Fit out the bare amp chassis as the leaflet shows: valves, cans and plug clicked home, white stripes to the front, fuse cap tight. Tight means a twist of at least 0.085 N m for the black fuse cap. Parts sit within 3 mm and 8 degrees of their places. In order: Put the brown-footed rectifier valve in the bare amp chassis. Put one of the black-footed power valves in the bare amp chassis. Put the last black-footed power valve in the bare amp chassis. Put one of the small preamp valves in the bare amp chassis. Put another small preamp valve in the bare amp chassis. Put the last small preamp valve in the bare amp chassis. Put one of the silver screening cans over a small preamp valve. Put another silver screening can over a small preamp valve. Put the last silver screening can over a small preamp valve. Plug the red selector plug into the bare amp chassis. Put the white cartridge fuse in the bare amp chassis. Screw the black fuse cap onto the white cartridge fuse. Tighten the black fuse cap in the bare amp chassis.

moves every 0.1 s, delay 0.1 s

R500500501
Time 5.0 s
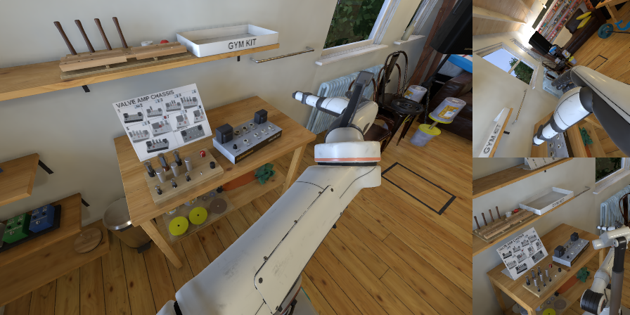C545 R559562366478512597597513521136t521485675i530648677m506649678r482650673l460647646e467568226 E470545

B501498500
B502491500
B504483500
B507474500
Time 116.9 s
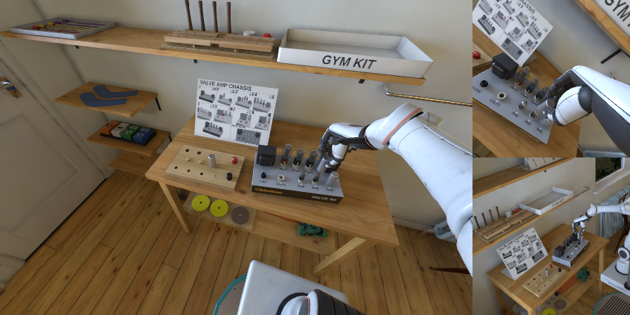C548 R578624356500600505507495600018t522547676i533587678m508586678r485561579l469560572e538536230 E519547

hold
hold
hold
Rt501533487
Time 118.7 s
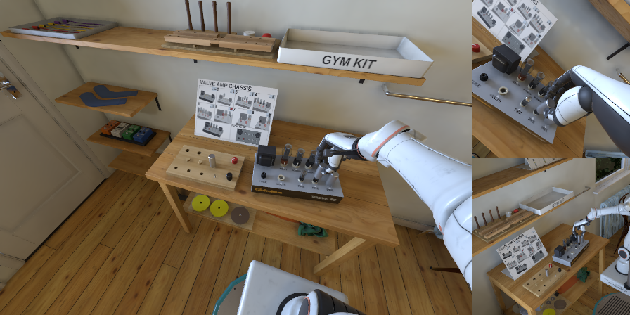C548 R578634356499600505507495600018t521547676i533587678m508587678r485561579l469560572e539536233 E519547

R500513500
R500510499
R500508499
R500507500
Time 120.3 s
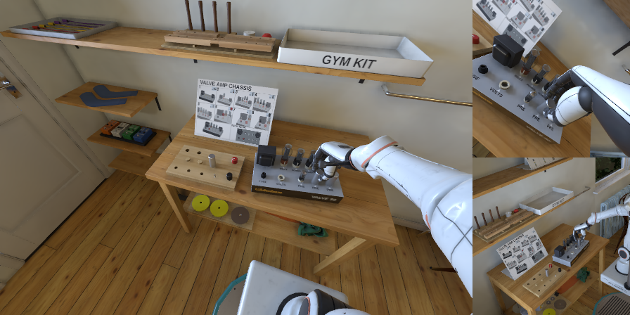C548 R578642356500600505507495600018t521547676i534587678m508586677r485561579l469560572e541535236 E519547

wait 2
R500498499t502518495i498491498m500491497
R499499499t500500499i500499500m500499500
Rt500499500i500501500m500501500
R500500499t500499500i500501500m500501500
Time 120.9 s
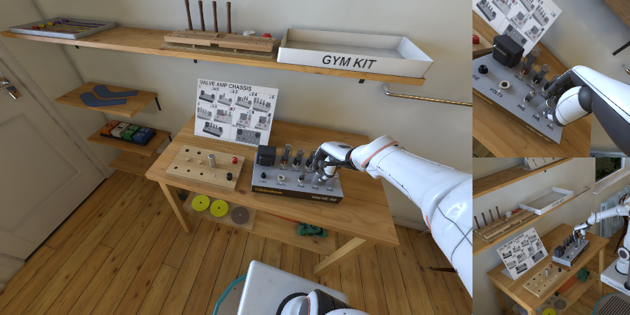C548 R578642357500600506507495600022t521545676i535588678m508588678r485561579l469560572e541535236 E519547

Rt500499500i500502499m500502499
Rt500498500i500502500m500502500
Rt501492500i500508500m500508500r500498505l501498505
Ri499508500m501509500l500498504
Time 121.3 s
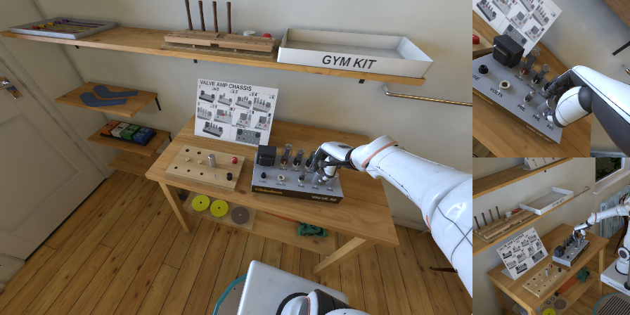C548 R578642356500600505507495600032t521540676i535594678m508593678r485560582l469558574e541535236 E519547

Ri499505500m501506500r500497510l501497508
R500498500m501501500r500499506l500499505
R500489500i500499500m500499500r500500505l500500504
R500480499t500499500i500501500m499500500r500500503l501500502
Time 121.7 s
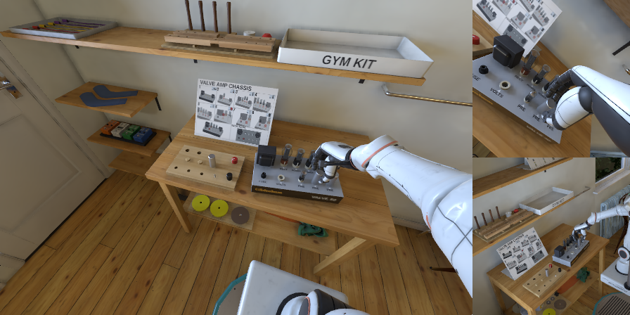C548 R578641356500600505507495600039t521536676i534597678m509597678r485558589l469557580e540535235 E519547

R498473500501500501500i500501500m500501500r500500503l501500502
R494470501l501500502
R488473503501501500500r500499502l500500502
R480478505502501500500
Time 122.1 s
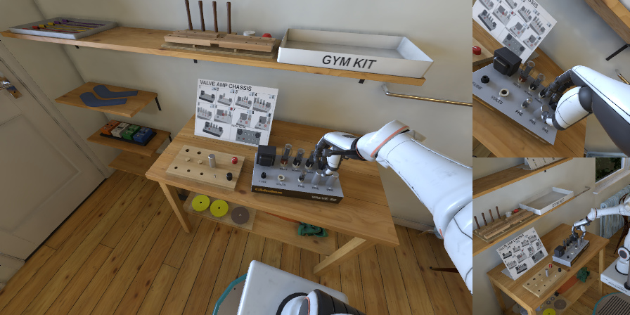C548 R574627358499600508508493599040t521536676i534598678m509598678r486558593l469556583e538536230 E519547

R470482507503500501500r500499501l501499501
R462485510503500501500l501499501
R454490512504501501500
R449495513505502501500
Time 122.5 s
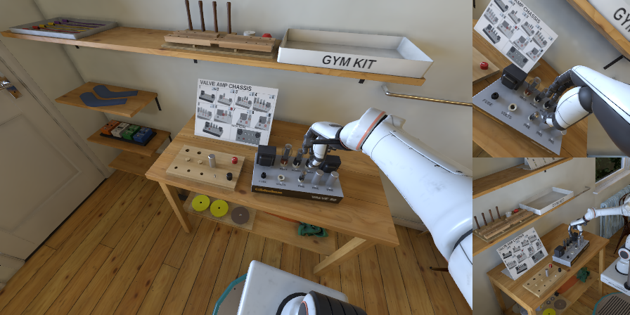C547 R556622362499599513509488599040t521536676i534598678m509598678r486557594l470555584e540537223 E519547

R450499512505501501500
R451501512504501501500
R452503512503501502500
R453504512503501502500
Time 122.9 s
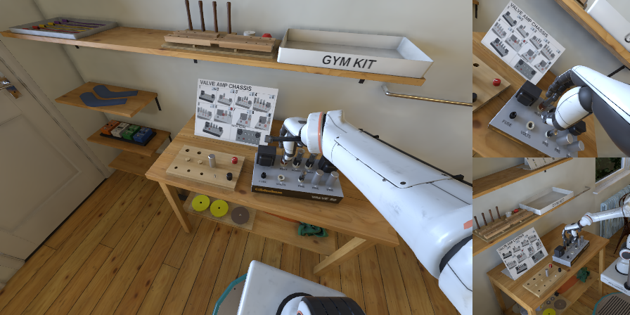C548 R535623368499598518511483598040t521536676i534598678m509598678r486557594l470555584e546537224 E519547

R453506512502502502500
R450507513
R449508514500501501500
R449508514499502500500
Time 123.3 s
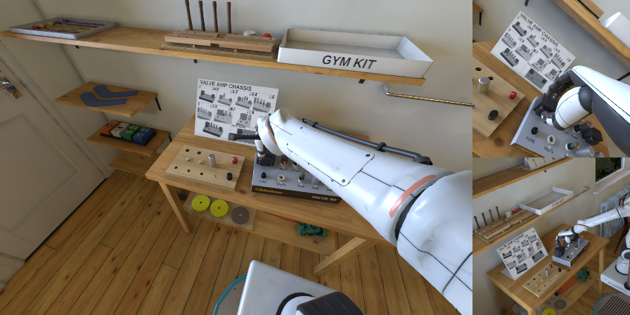C548 R512626374499598518514482597040t521536676i534598678m509598678r486557594l470555584e548535236 E519547

R448509514498502500500
R449510514497501501500
R450512514496501501500
R450513514496501500500
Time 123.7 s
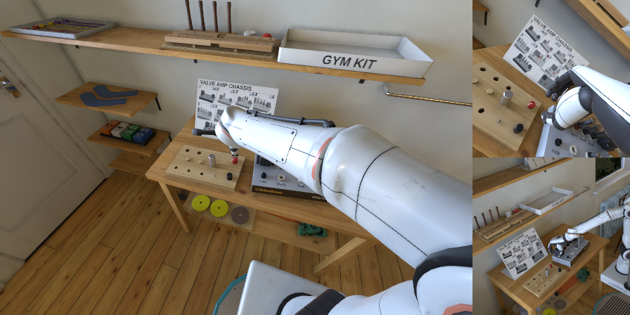C548 R492630379500599513517487598040t521536676i534598678m509598678r486557594l470555584e540535253 E519547

R454514513497500500500
R460514511498500500500
R469515509498500501500
R477516506498500501500
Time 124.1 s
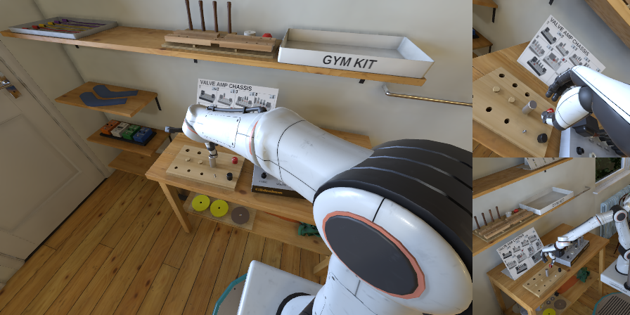C548 R474637384502600508518492598040t521536676i534598678m509598678r486557594l470555584e529539267 E519547

R486516504
R494515502
R499511500500500501500
hold
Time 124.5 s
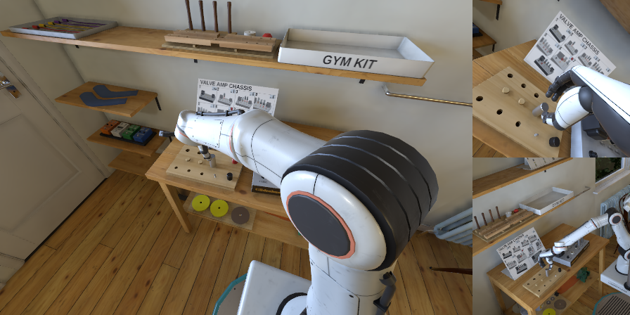C548 R469644385501600506518493598040t521536676i534598678m509598678r486557594l470555584e525542271 E519547

R501500499
hold
hold
R501501499
R502504499
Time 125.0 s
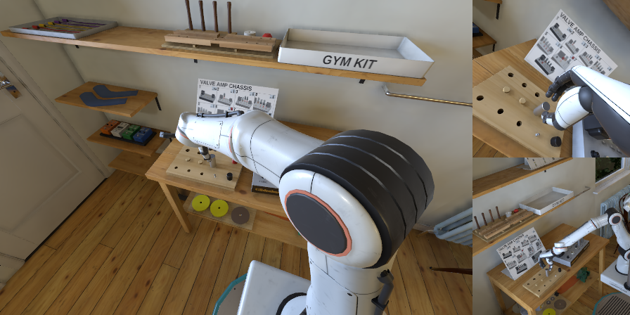C548 R469644385501600507518493598040t521536676i534598678m509598678r486557594l470555584e525542271 E519547

R502507500
R501509500
R501510499
R501510499t500502500i500497500m500497500
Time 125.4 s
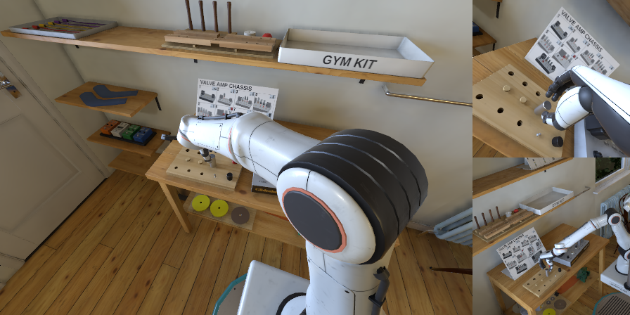C548 R470648385501600506518493598040t521536676i534598678m509598678r486557594l470555584e524542273 E519547

R500507499t500504500i500495500m500495500
R500505499i500495500m500495500
Rt500504500i500495500m500495500
Rt500503500i500495500m500495500
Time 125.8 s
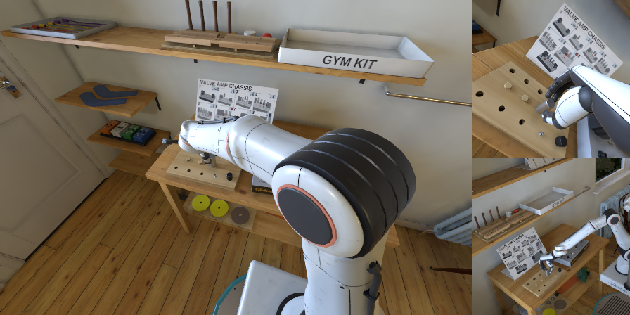C548 R470651385501600507518493598032t522539676i534593678m509593678r486557594l470555584e523543274 E519547

Rt500503500i500495500m500495500
Rt500503500i500495500m500495500
Rt500504500i500495500m500495500
Rt500499500i500495500m500499500
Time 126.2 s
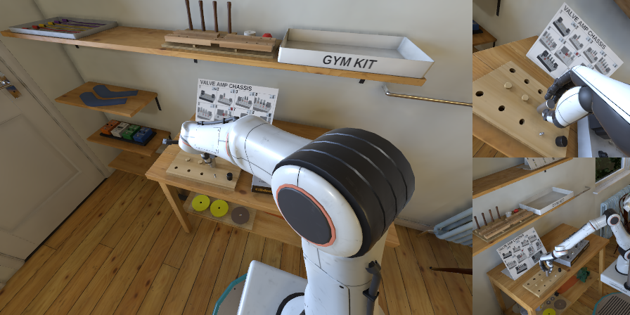C548 R470651385501600507518493598024t522542677i534587678m509587678r486557594l470555584e523543274 E519547

Rt500506499i499497499m500497499
Rt501520494i498492497m499491496r500501497l500501497
R501498499t502527492i498490496m499489495r500500496l501501496
R501490499m499489495r500500496
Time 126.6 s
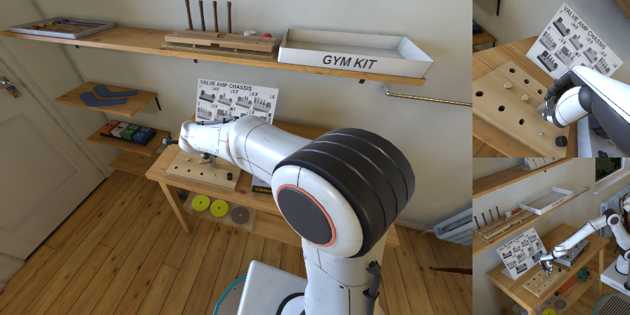C548 R470651385501600507518493598020t521544676i533585678m509586678r486557592l469556583e523543273 E519547

R502481499501500500500t503525492i498487495m500487494r500500496l501501496
R507476497502500500500t503525492r500500496
R514475495502500500500t503526491m500486494r500501496l501501497
R524475492503499501500t503527491r500501496l500501497
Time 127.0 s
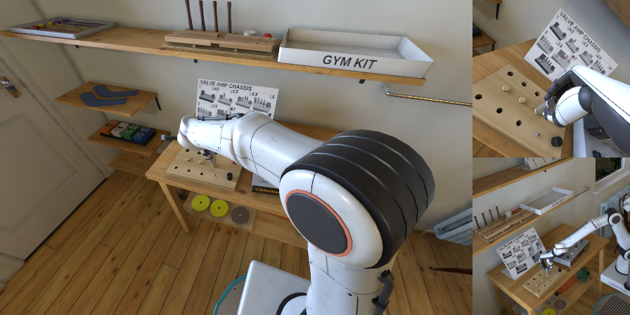C548 R472643385501600509518491598019t521544676i534584678m509585678r486557587l470557578e527540268 E519547

R533476489504499501500t503528491i497487496m499486494r500501496l500501497
R540476486505499501500t503530489i497485495m499485493r500501496l500501497
R545477485505499501500t503533488i497484495m499483493r500501496l500501497
R548480484505498501500t504534487i497483494m499483492r500501497
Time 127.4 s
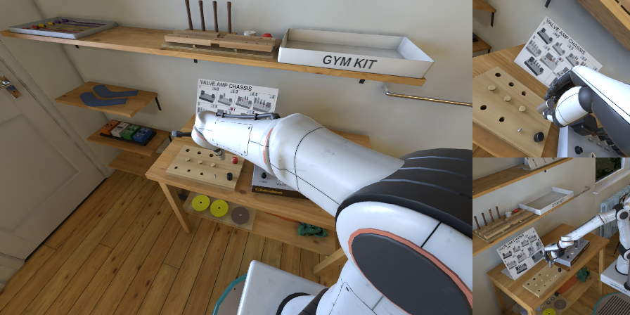C548 R486633380499599516517485597019t522545676i534585678m509585678r486558582l469559574e539535254 E519547

R549482484505498501500r499502498
R548483485504499500500m498482492
R549483485503499500500
R549485485501498500500
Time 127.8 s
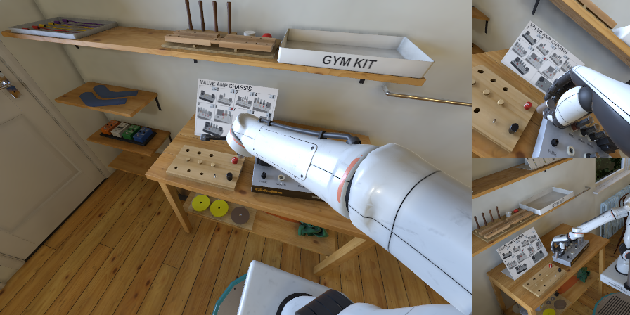C548 R510624374497597523514477596018t522545676i534585678m508585678r485560580l469559573e548535235 E519547

R550486485499498499500
R547486487497499498500
R546488488496499498500
R545490488494499498500
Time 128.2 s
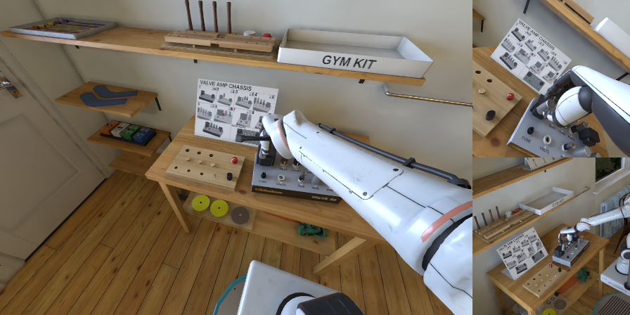C547 R531619368497598521511480597018t522545676i534585678m508585678r485560580l469559573e547538222 E519547

R546490488493499498500
R545493488494499498500
R545496488494499498500
R540501489494499498500
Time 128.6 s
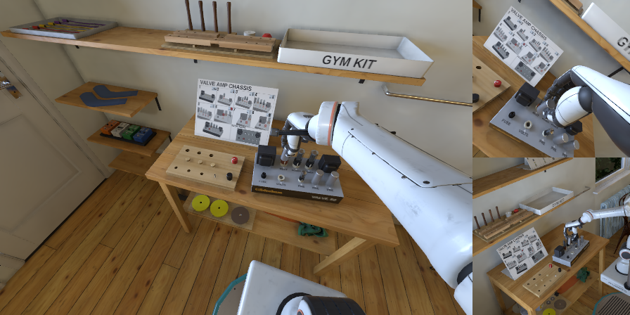C547 R551616362498599512508488599018t522545676i534585678m508585678r485560580l469559573e541538220 E519547

R534505491494499498500
R526510493495499498500
R519515495
R511517497498500499500
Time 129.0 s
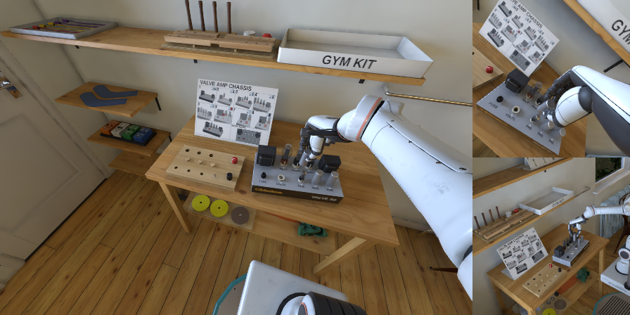C548 R562619359499600507507493600018t522545676i534585678m508585678r485560580l469559573e539537224 E519547

R505516499498500499500
R502512499
hold
hold
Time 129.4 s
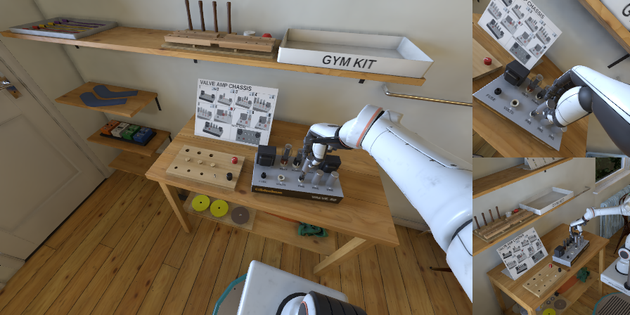C548 R564625358500600504506496600018t522545676i534585678m508585678r485560580l469559573e539537226 E519547

R500499500
R500501501499500500500
R501504502499500501500
R501507501499500501500
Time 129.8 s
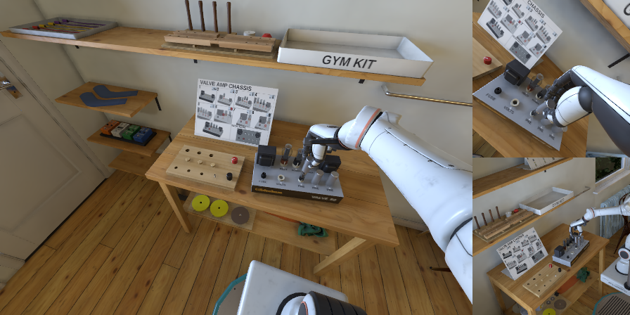C547 R564625359500600504507496600018t522545676i534585678m508585678r485560580l469559573e540537227 E519547

R501509500
R500512500t503533487i497482493m500483492r500501499
R500515500
R500516499
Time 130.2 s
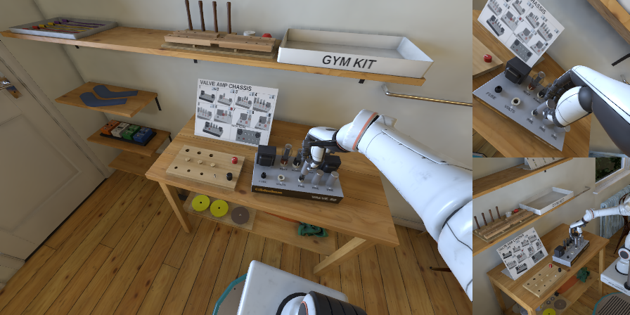C548 R564630359499600503507497600018t522545676i534585678m508585678r486560580l469559573e540536230 E519547

R501517499
R501515499
R500513499
R500510499
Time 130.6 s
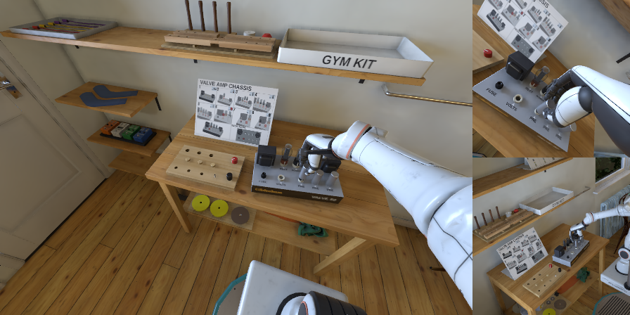C548 R564637359499600503507497600018t522545676i534584678m509585678r486561579l469559572e541536232 E519547

R500507500
R500507500
R500509499
R501509499
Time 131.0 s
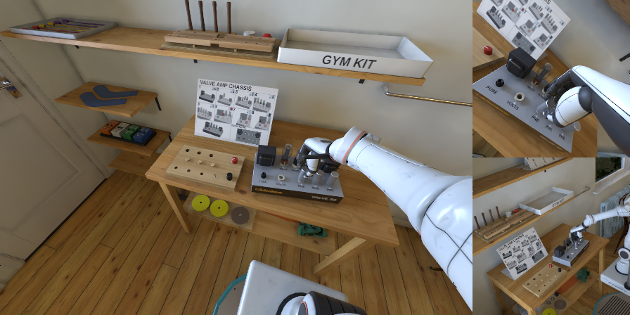C548 R564641359499600503507497600018t522545676i534584678m509585678r486561579l469559572e542535234 E519547

R500509499
R500510499
R500512499
hold
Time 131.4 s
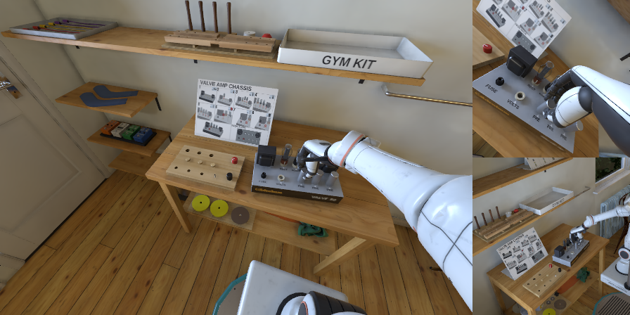C547 R565643360500600504507496600018t521545676i534584677m509585677r486561579l469559572e542535235 E519547

R500510498
R500506498
R500502498
R500499498
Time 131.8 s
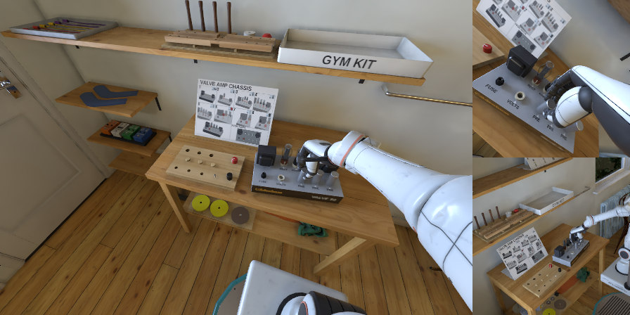C548 R564643359499600503507497600018t521545676i534584677m509585677r486561579l469559572e542535234 E519547

R500496499
R500495499
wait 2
R500497499t502518495i498492497m500491496
R500499499t501500500i500499500m500499500
Rt500499500i500501500m500501500
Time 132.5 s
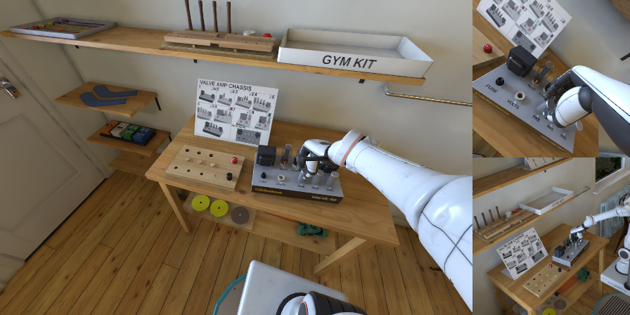C548 R564642359499600503507497600019t521544676i534584678m509585678r486561579l469559572e542535234 E519547

Rt500499500i500501500m500501500
Rt500499500i500502500m500502500
Rt500498500i500502500m500502500
Rt500492500i500510500m500510500r500500504l501498503
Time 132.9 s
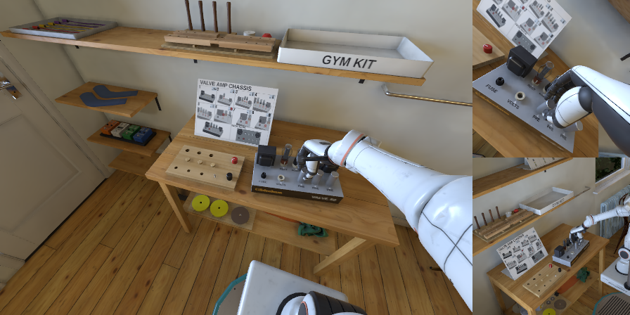C548 R564642359499600503507497600025t522542676i535587678m509588678r486561579l469559572e542535234 E519547

Rt500494500i499509500m500510499r500498505l501497505
Rt500497500m500507499r500497510l501497508
R501498499m500501500
R501490499r500500505l500500504
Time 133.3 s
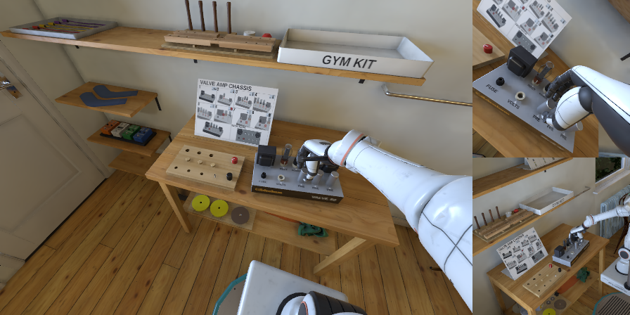C548 R564642359499600503507497600039t521537676i534596678m509597677r486558589l470556580e542535234 E519547

R500481500r500500503l500500502
R499473500500501500500r500500503l500500503
R496470501500503500500t500499500
R492471504500504500500r500499502l501500502
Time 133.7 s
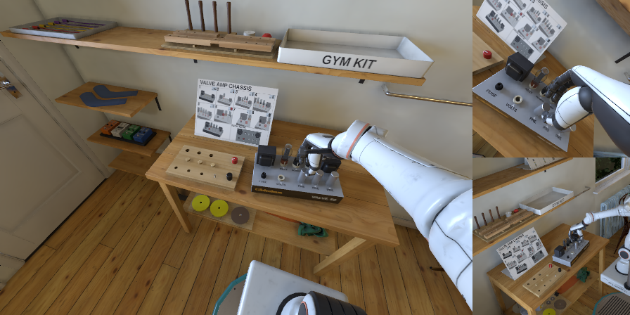C547 R563630359499600504510496599039t521536676i534596678m509597678r486558593l469556584e540536229 E519547

R487475507500505500500
R480480509500506500500
R474484512500506500500
R468488515500508500500
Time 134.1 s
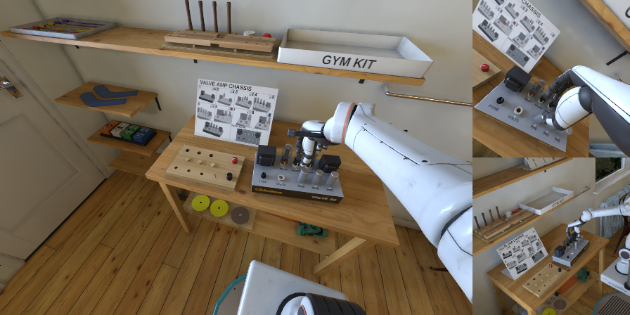C547 R553622364500600504519496598039t521536676i534596678m509597678r486557594l470556584e543536227 E519547

R463493518500510500500
R458497520500511500500
R455501521500513500500
R455504521501514500500
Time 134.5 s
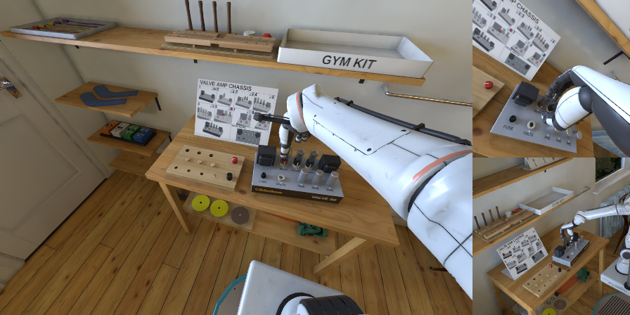C548 R535621373501600503538496593039t521536676i534596678m509597678r486557594l470556584e546535237 E519547

R455507521501514500500
R455509521501513500500
R457512521500513500500
R457517520500514500500
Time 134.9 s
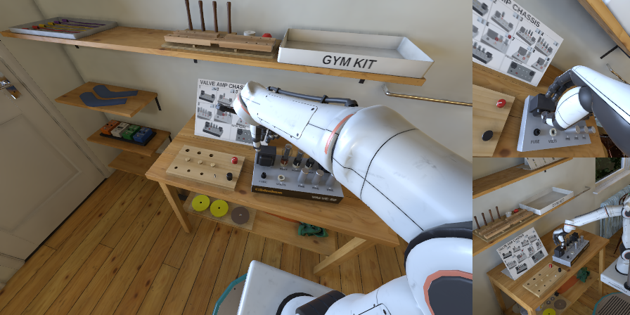C548 R515626382503600503557495582039t521536676i534596678m509597678r486557594l470556584e540536256 E519547

R460521519501513500500
R464525517501511501500
R470528514500510501500
R477530510500509500500
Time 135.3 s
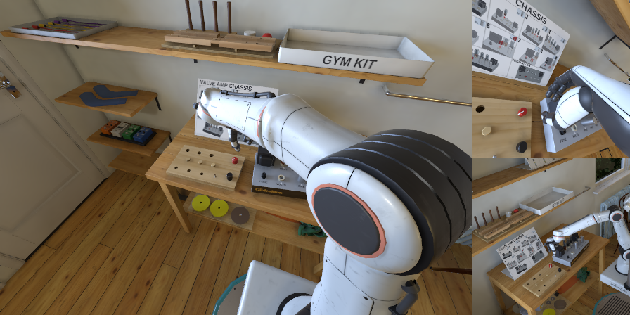C548 R501636389504600503569495572039t521536676i534596678m509597678r486557594l470556584e528541273 E519547

R482533507501507500500
R489532505501506501500
R495528502500504501500
R498522500500503501500
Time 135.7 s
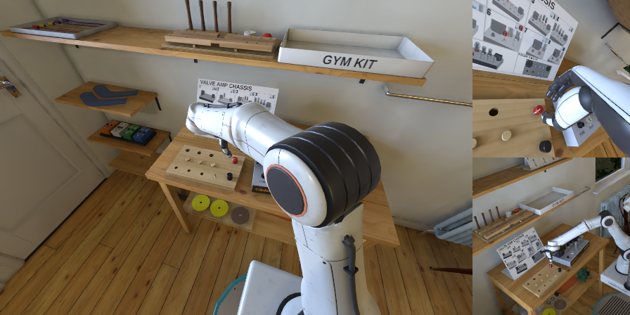C548 R495650391504600503576495565039t521536676i534596678m509597678r486557594l470556584e521547283 E519547

R500516499
R501508499
R501503499
hold
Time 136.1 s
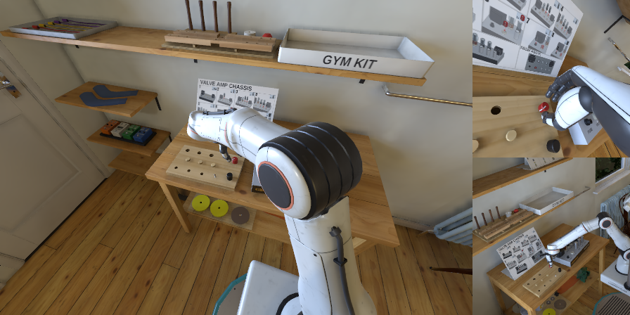C548 R495655391504600503577495563039t521536676i534596678m509597678r486557594l470556584e520549285 E519547

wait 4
R501498498
hold
hold
hold
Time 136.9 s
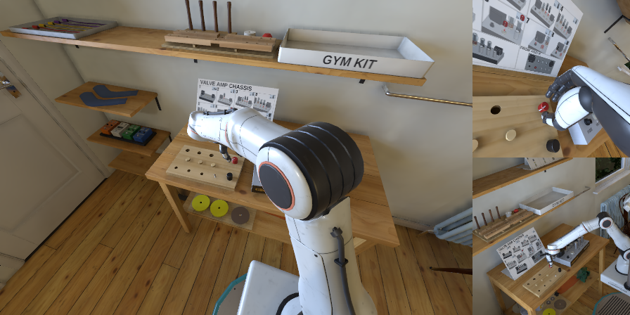C548 R495654391504600503577495564039t521536676i534596678m509597678r486557594l470556584e520548284 E519547

R500502500
R499505500
R500510500
R500514500t500502500i500497500m500497500
R501512499t500504500i500495500m500495500
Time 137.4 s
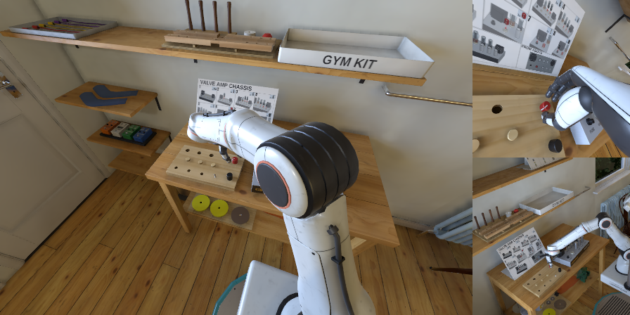C548 R495658392504600503577495563039t521536676i534596678m509596678r486557594l470556584e519550286 E519547

R501506499i500495500m500495500
Rt500503500i500495500m500495500
Rt500503500i500495500m500495500
R500499499t500503500i500495500m500495500
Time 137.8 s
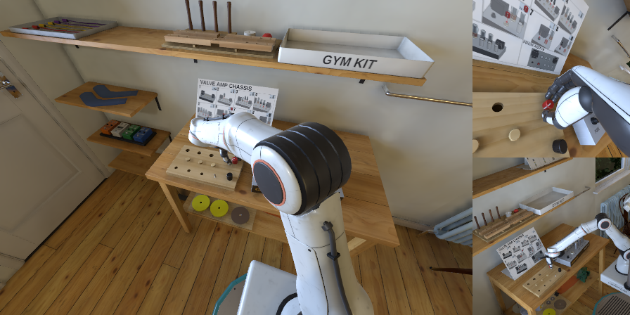C548 R495661392504600503577495564029t522540676i534590678m509590678r486557594l470556584e519550287 E519547

Rt500503500i500495500m500495500
Rt500503500i500494500m500499500
Rt500504501i500500499m500501500
Rt500504500i500501499
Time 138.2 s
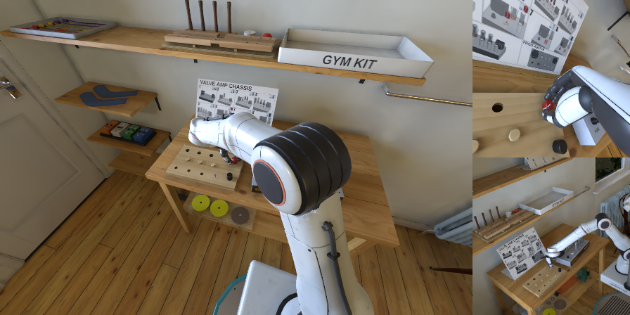C548 R495661392504600503577495563022t522543676i534585679m509587678r486557594l470556584e519550287 E519547

Rt500505498i499494498m500495498
Rt501517494i498486497m500488496r500501497l500500497
Rt502523492i497483495m499485494r500500496l501500496
R501494498t503525492r500500496l501501496
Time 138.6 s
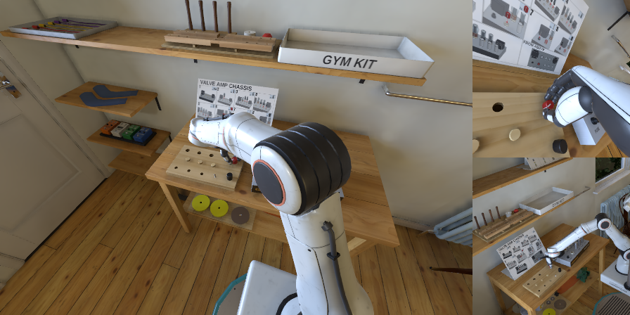C548 R495661392504600503577495563019t521545676i534584678m509586678r486557592l470556583e518550287 E519547

R500485498t503528490i497485495m499486494r500500496l501501496
R501474498500497500500t504532488i497483494m499485493r500500496
R503466498500493500500t503525492i497487496m500488495r500501496l500501497
R506461496500490500500t503523493i497487496m500489496r500501496l500501497
